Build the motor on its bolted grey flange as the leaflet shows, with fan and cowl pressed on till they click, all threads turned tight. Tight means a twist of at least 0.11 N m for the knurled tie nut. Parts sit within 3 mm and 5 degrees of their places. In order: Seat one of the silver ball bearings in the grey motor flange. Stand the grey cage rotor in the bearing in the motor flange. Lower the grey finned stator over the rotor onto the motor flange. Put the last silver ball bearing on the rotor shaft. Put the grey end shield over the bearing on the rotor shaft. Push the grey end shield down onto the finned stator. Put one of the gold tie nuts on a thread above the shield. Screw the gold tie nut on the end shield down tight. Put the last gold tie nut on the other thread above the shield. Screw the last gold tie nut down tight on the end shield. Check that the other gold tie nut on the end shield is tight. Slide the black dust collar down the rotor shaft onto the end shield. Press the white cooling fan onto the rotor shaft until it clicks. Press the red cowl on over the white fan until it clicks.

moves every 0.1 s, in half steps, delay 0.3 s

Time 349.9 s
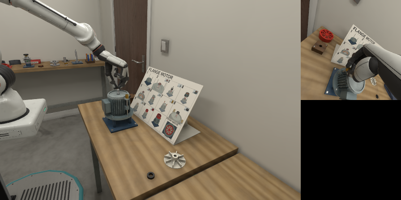C524 R456578473502600493595500532001t518553676i534578677m508572676r486560580l469560572e337469431

R503504501500530500500t511527490m500495498
R504504501498530501500
R504502501498530501500t513526491
R504502501500526500500t514527490
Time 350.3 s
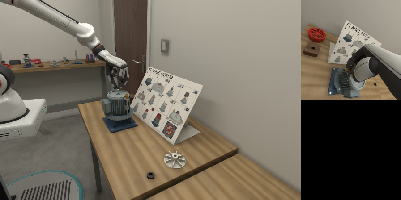C524 R456578473501600492600500509000t516554675i534577677m508574676r486560580l469560572e337469432

R503502501500518500500
R502502499500510500500t517527490m500493497
R500500500500500500500
hold
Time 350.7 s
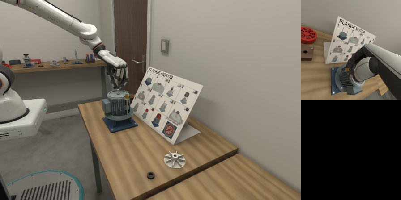C524 R457578473500600492600500491000t514554675i533576677m508575676r486560580l469560572e340470433

Rt518527490i497488495m499492497
hold
hold
R499500498500500500500t519527490i496487494
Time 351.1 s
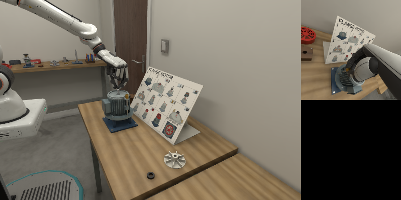C524 R456578473499600492599500489000t515554675i534576677m509575677r486560580l469560572e340470434

hold
hold
Rt520526490
hold
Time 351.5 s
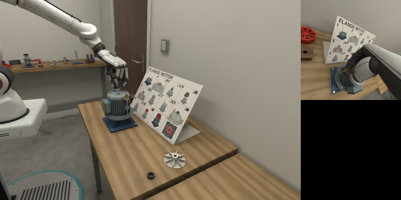C524 R456578473499600492599500490000t515555675i534577677m508575677r486560580l469560572e340470433

Rt511515496i498492497m500496498
Rt501501500i500499500m500499500
Rt500499500i500501500m500501500
Rt500499500i500502500m500502500
R500500500t501499500i499503500m500502500
Rt501498500i500503500m500503500
Rt504492500i500509500m500511500r501498503l500499502
Rt506490500i500511500m501515500r501497509l500497507
Rt505493501i499507501m501511501r500499507l500498505
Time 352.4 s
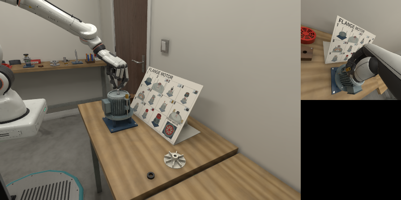C524 R456578473499600492599500489005t514552676i535580677m508577677r486560580l469560572e340470434

Ri499501501m501503501r500499504l501498507
Rr499500503l501500504
Rt501501500i500499500l501500502
R499494498r500500503l501500502
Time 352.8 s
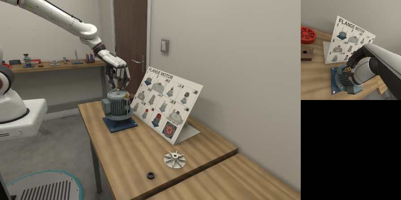C524 R456578473499600492599500489026t520543676i534591678m508591677r486558587l468557578e340470434

R499484498r500500503l500500502
R499474498r500500503
R499470498500502500500r500500503l500499502
R499476498l501499501
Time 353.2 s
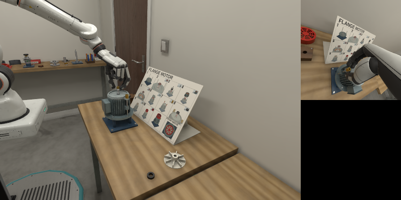C524 R456578473499600492599500489025t521543677i534589678m509590678r486558590l469557581e340470433

R500488500l501499501
hold
hold
hold
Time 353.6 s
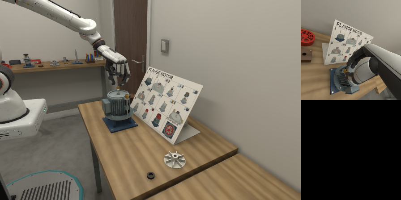C524 R457572473499600492599500488024t521543677i534589678m509590678r486557593l469556584e338469433

R501492491500496500500
R505488485502490499500
R509488476501476497500
R511492471501464497500
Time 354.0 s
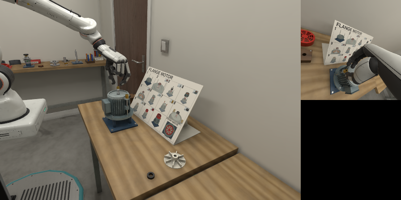C524 R457572473499600492599500488024t521543677i534589678m509590678r486557594l470556585e338469433

R512492473503464497500
R509494478503466497500
R506496481503468497500
R506498481503470497500
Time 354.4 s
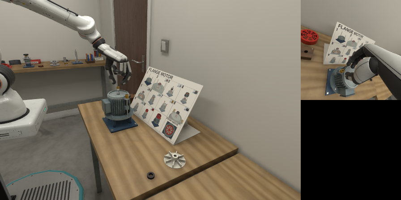C524 R459570469501600492600499506024t521543677i534589678m509590678r486557594l470555585e335469431

R507498483501472497500
R507498483502472499500
R505498485502470499500
R507500485504470499500
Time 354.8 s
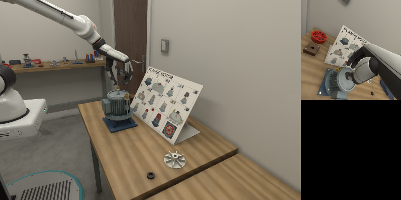C524 R461569465504600495595497530024t521543677i534589678m509590678r486557594l470555585e334469430

R507500483504468499500
R507500483504464499500
R509498482504460499500
R510500480504456499500
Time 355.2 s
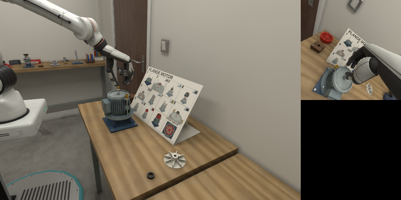C524 R463569462506600498586496550024t521543677i534589678m509590678r486557594l470555585e337469431

R512500475504450501500
R513502470504444501500
R514504468505440502500
R514504468503444503500
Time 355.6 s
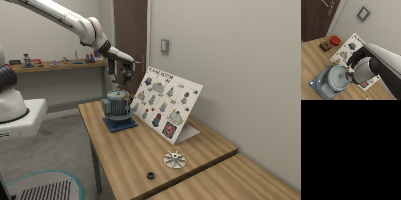C524 R465569459507600502568493573024t521543677i534589678m509590678r486557594l470555585e344470430

R517506469503450503500
R515506469501460504500
R515508469501470504500
R512510473501482504500
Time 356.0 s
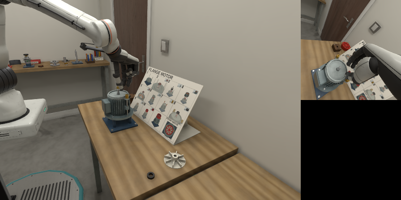C524 R468569453505600508531490594024t521543677i534589678m509590678r486557594l470555585e362474426

R508514480499492503500
R502512487
hold
R497500499
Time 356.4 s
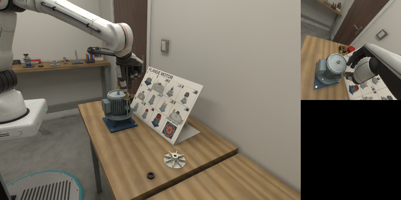C524 R471571448502599511510488599024t521543677i534589678m509590678r486557594l470555585e375480423

R498498501
hold
hold
hold
R496498501
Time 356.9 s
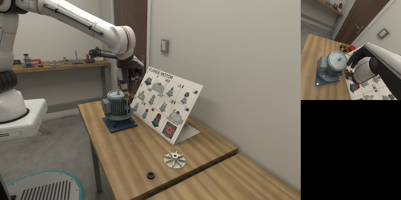C524 R472573445501599511508489599024t521543677i534589678m509590678r486557594l470555585e377481422

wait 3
R497506499
R497514497
R499518498
R499516498501502502500
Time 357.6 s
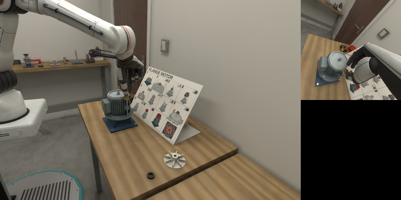C524 R472573445501599510508489599024t521543677i534589678m509590678r486557594l470555585e377481422

R498514501
R497512499
hold
hold
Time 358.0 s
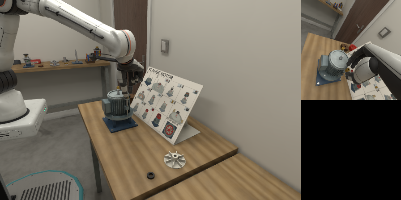C524 R472576445501599511508489599024t521543677i534589678m509590678r486557594l470555585e378482422

hold
Rt500505500i500495500m500495500
R498498501
Rt500505500i500494500m500495500
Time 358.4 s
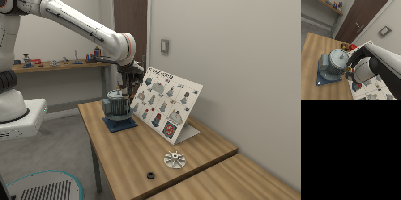C524 R472578445500599511509489599024t521543677i534589678m509590678r486557594l470555585e378482422

Rt500504500i500494500m500495500
Rt500504500i500494500m500495500
Rt500504500i500499499m500495500
Rt500505500m500495500
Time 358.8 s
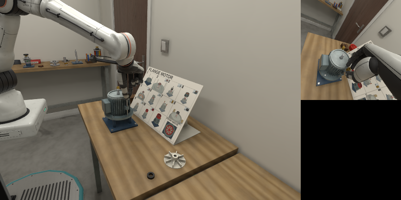C524 R472578445500599511509489599014t521549677i534584678m509584678r486557594l470555585e378482422

Rt500501500i499497500m500499500
Rt501510496i499491498m500496497r500500498l500500498
Rt502518493i498487496m499492495r500500496l501500496
Rt503527489i497485494m499488493r500500496l501501496
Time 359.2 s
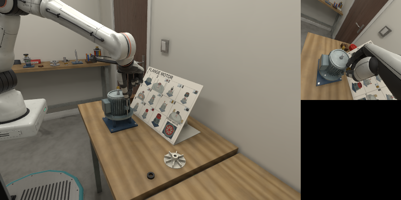C524 R472578445500599511509489599007t521552677i534582678m509579679r486557594l470555585e378482422

Rm499489495r500500496l501501496
Rr500500496l501501496
Rr500500496
Rr500501496l500501497
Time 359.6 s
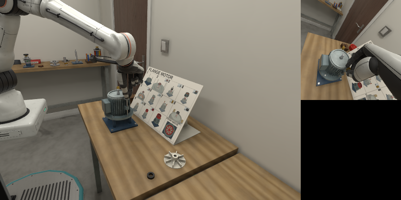C524 R472578445500599511509489599003t521554676i534579678m508577676r486557590l470556581e379482422

Rr500501496l500501497
hold
Ri497486495r499501496l500501497
hold
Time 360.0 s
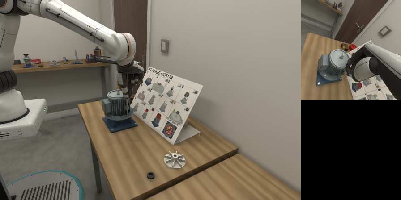C524 R472578445500599511509489599002t521554676i534579678m508577677r486558585l470557576e379482422

R496500501499506498500
R496500501499518498500r500502499l500501499
R496500501500526500500
R496500501500528500500
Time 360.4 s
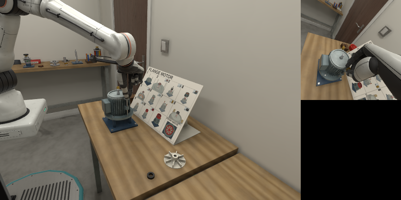C524 R472578445500599511509489599002t521554676i535578678m508577677r486559581l469559573e379482422

R496500501499528498500
R496498501499530498500
R498498501499530498500
R498498501499528498500
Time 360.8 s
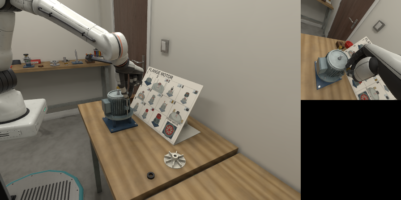C524 R472578445502599511525489596002t519554676i535577678m508578677r486560580l469560572e373479423

R498498501499528498500t505522492i497491496m500491495r499501499
R498498501499530498500t506523492i497490496m500490495
R498498501499530498500t506520493i497492497m500491496
R498498501499528498500t507516495i497494498m500492497
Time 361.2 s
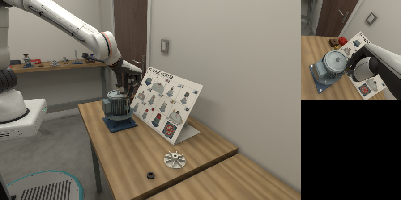C524 R472578445504599510545489589001t518555675i534576677m508578677r486560580l469560572e366476424

R500498500500528500500m499491496
R500498500500528500500t509519494i498493497m499489495
R500498500497528499500t510522492i498492497m499488494
R500498500497530499500t511525491i498491496m499486493
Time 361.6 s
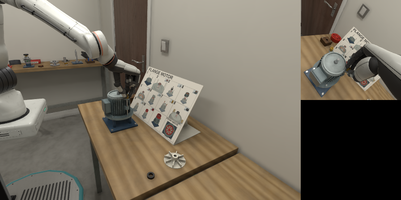C524 R471578445506599509565489575002t516555675i534576677m509580678r485561579l469560572e358473426

R500498500499526498500
R499498498499516498500
R502496499499512498500i497493497
R502496499500510500500
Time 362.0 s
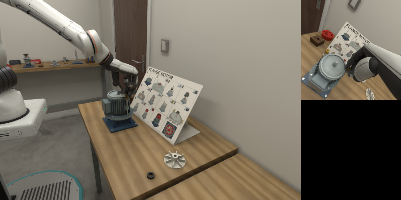C524 R471578446508599507580490559000t515555675i534574677m508580678r485561579l469560572e352471428

R502496499500510500500
R502496499500510500500t513523491
R501496497499510498500
R500498500500500500500
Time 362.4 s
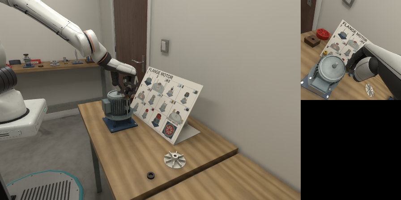C524 R471578446508599506585490552000t514556675i534574676m508580678r485561579l469560572e349471429

hold
Rt514523491m500485492
hold
hold
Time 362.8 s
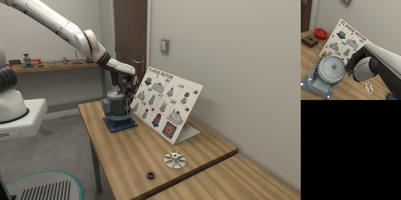C524 R471578446509599506586490549000t514556675i534574676m508580678r485561579l469560572e347470429

R500498500t514522492m499485493
Rt507511497i499497499m500493497
Rt500499500i500501500m501500500
Rm500501500
Rt501499500i500502500m500501500
Rt501498500i500503500m500502500
Rt501497500i500504500m500503500
Rt504491501i500512501m500509500r500499502l500500503
Rt506491501i499514501r500497509l501497507
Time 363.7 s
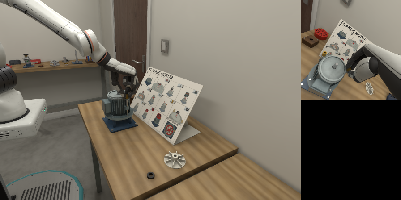C524 R471578446508599506586490550003t513554675i534575676m508582678r485561579l469560572e348470429

R497500499m501504500r500498506l502495507
Rt503498501i500503501r500499504l501497507
Rt502499501m500498500r501498505l500501504
Ri500498500m500499500l500501504
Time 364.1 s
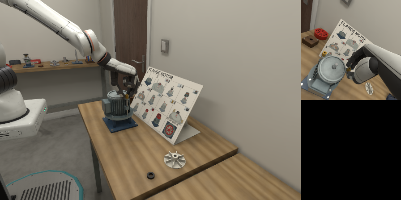C524 R471578446508599506586490550021t517546676i534587677m508590678r485559583l469559575e348470429

R500492500t501500500r500498504
R498482501r500500503
R497474499l501499501
R497472499r500501502
